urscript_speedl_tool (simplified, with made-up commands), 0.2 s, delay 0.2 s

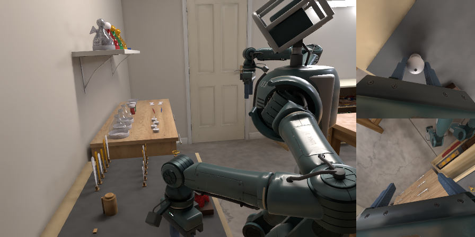R 362 238 1297, 0 100 0, -43 0 -90, 110. L -15 467 504, -1 100 0, -58 -1 82, 44. Base. Camera 1306, -1 26 96, 100 5 0

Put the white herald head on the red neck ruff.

right: speedl(in_tool([0.000, 0.000, 0.000, 0.00, 0.00, 0.00]), a=5)
right: rq_move(0)
left: speedl(in_tool([0.001, 0.000, -0.034, 0.00, 0.00, 0.00]), a=5)
left: rq_move(181)
set_base([0.000, 0.000, 0.00])
